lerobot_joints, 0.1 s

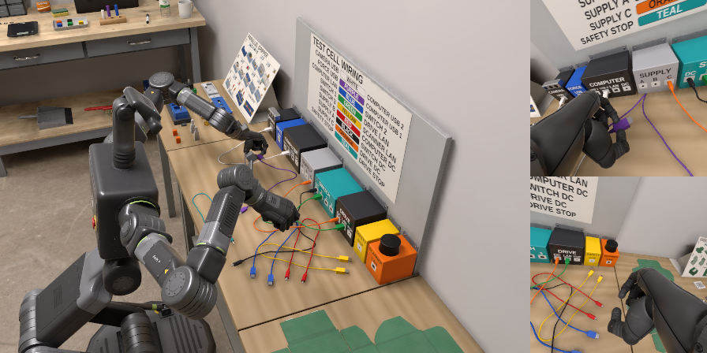R joints 152 77 -106 127 -94 91 -98, 419 -318 241, 13 22 -97, 87 -50 0, 8, tips 18 30 107, 18 64 108, 7 43 74, -10 41 66, -22 39 60. L joints 120 53 -106 119 60 -70 102, 535 187 106, 14 -26 -95, -92 -39 -3, 4, tips 19 -33 107, 18 -59 108, 6 -45 63, -10 -43 56, -22 -42 51. Torso joints 188. Base. Camera 17 -1301 1183, 28 76 -59, 94 -34 0
{"right_j1.pos": 151.6, "right_j2.pos": 76.6, "right_j3.pos": -106.5, "right_j4.pos": 126.7, "right_j5.pos": -94.1, "right_j6.pos": 91.0, "right_j7.pos": -97.9, "right_grip.pos": 9, "right_thumb_x.pos": 17.7, "right_thumb_y.pos": 29.9, "right_thumb_z.pos": 106.7, "right_index_x.pos": 17.6, "right_index_y.pos": 63.7, "right_index_z.pos": 107.7, "right_middle_x.pos": 6.5, "right_middle_y.pos": 43.0, "right_middle_z.pos": 74.4, "right_ring_x.pos": -9.9, "right_ring_y.pos": 40.6, "right_ring_z.pos": 65.7, "right_little_x.pos": -21.7, "right_little_y.pos": 39.4, "right_little_z.pos": 59.5, "left_j1.pos": 119.9, "left_j2.pos": 52.8, "left_j3.pos": -106.5, "left_j4.pos": 119.4, "left_j5.pos": 60.4, "left_j6.pos": -70.3, "left_j7.pos": 102.3, "left_grip.pos": 4, "left_thumb_x.pos": 19.2, "left_thumb_y.pos": -33.0, "left_thumb_z.pos": 107.1, "left_index_x.pos": 18.2, "left_index_y.pos": -58.8, "left_index_z.pos": 108.2, "left_middle_x.pos": 6.5, "left_middle_y.pos": -44.6, "left_middle_z.pos": 62.6, "left_ring_x.pos": -10.4, "left_ring_y.pos": -43.0, "left_ring_z.pos": 55.8, "left_little_x.pos": -21.9, "left_little_y.pos": -41.6, "left_little_z.pos": 51.3, "t1.pos": 188.2, "forward.pos": 0.0, "left.pos": 0.0, "turn_left.pos": 0.0}

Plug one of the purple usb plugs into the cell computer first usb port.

{"right_j1.pos": 151.7, "right_j2.pos": 76.6, "right_j3.pos": -106.4, "right_j4.pos": 126.6, "right_j5.pos": -94.0, "right_j6.pos": 91.1, "right_j7.pos": -97.9, "right_grip.pos": 9, "right_thumb_x.pos": 17.7, "right_thumb_y.pos": 29.9, "right_thumb_z.pos": 106.7, "right_index_x.pos": 17.6, "right_index_y.pos": 63.6, "right_index_z.pos": 107.7, "right_middle_x.pos": 6.5, "right_middle_y.pos": 43.1, "right_middle_z.pos": 74.6, "right_ring_x.pos": -10.0, "right_ring_y.pos": 40.2, "right_ring_z.pos": 65.3, "right_little_x.pos": -21.3, "right_little_y.pos": 39.4, "right_little_z.pos": 59.0, "left_j1.pos": 120.5, "left_j2.pos": 50.7, "left_j3.pos": -108.7, "left_j4.pos": 117.1, "left_j5.pos": 58.8, "left_j6.pos": -75.6, "left_j7.pos": 110.9, "left_grip.pos": 0, "left_thumb_x.pos": 18.2, "left_thumb_y.pos": -54.0, "left_thumb_z.pos": 92.1, "left_index_x.pos": 23.4, "left_index_y.pos": -36.9, "left_index_z.pos": 92.3, "left_middle_x.pos": 6.5, "left_middle_y.pos": -44.6, "left_middle_z.pos": 62.5, "left_ring_x.pos": -10.7, "left_ring_y.pos": -43.4, "left_ring_z.pos": 55.5, "left_little_x.pos": -21.2, "left_little_y.pos": -40.7, "left_little_z.pos": 52.1, "t1.pos": 187.5, "forward.pos": 0.0, "left.pos": 0.0, "turn_left.pos": 0.0}
